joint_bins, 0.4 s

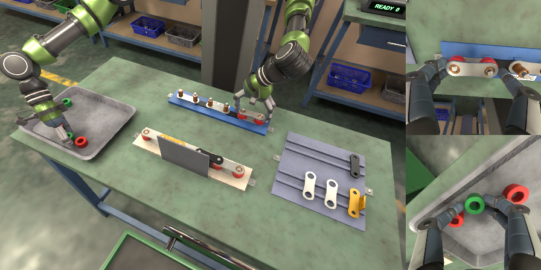R joints 37 21 52 42 -72 85, 524 -464 864, 0 0 -100, -70 -71 0, 34, tips 0 -26 145, 12 25 146, -12 25 146. L joints -6 -17 102 38 -91 79, 322 126 893, 1 2 -100, -27 -96 -2, 90, tips 0 53 145, 12 -54 147, -12 -54 147. Torso joints 816. Base. Camera 884 43 1439, -62 -9 -78, -18 98 2

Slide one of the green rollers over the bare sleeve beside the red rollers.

128 128 128 128 128 128 54 128 129 128 128 127 128 128 127 128 141 131 139 129 123 145 198 128 130 128 128 127 128 128 127 128 128 128 128 128
